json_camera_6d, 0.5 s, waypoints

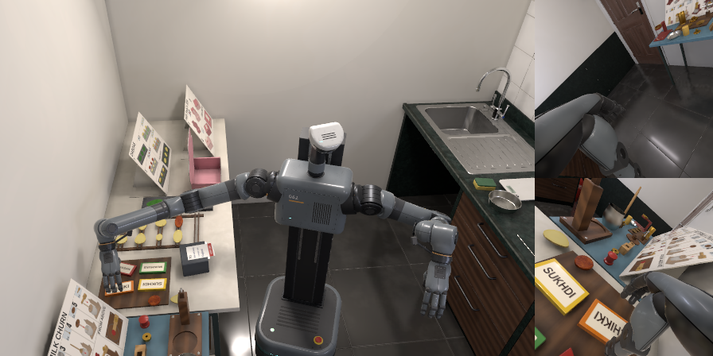R -593 406 1746, -2 79 61, 24 60 -76, 71, tips 17 3 124, 27 90 125, 6 90 125, -17 90 121. L 523 397 1447, -3 79 61, 23 -59 77, 96, tips 17 13 122, 29 -106 123, 6 -107 125, -18 -107 121. Base. Camera 1475, 3 -79 -61
{"right": {"position": [-0.593, 0.406, 1.746], "rotation": [0.970, -0.131, 0.204, 0.241, 0.598, -0.764], "gripper": 0.071, "thumb": [0.017, 0.003, 0.124], "index": [0.027, 0.090, 0.125], "middle": [0.006, 0.090, 0.125], "ring": [-0.017, 0.090, 0.121]}, "left": {"position": [0.523, 0.397, 1.447], "rotation": [-0.972, -0.162, 0.167, 0.232, -0.591, 0.773], "gripper": 0.096, "thumb": [0.017, 0.013, 0.122], "index": [0.029, -0.106, 0.123], "middle": [0.006, -0.107, 0.125], "ring": [-0.018, -0.107, 0.121]}, "base": [0.000, 0.000, 0.000]}

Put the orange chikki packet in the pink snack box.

{"right": {"position": [-0.598, 0.443, 1.780], "rotation": [0.972, -0.125, 0.198, 0.233, 0.599, -0.766], "gripper": 0.071, "thumb": [0.017, 0.003, 0.124], "index": [0.028, 0.090, 0.125], "middle": [0.006, 0.091, 0.125], "ring": [-0.016, 0.091, 0.121]}, "left": {"position": [0.523, 0.397, 1.447], "rotation": [-0.972, -0.162, 0.167, 0.232, -0.591, 0.773], "gripper": 0.096, "thumb": [0.017, 0.013, 0.122], "index": [0.029, -0.106, 0.123], "middle": [0.006, -0.107, 0.125], "ring": [-0.018, -0.107, 0.121]}, "base": [0.000, 0.000, 0.000]}
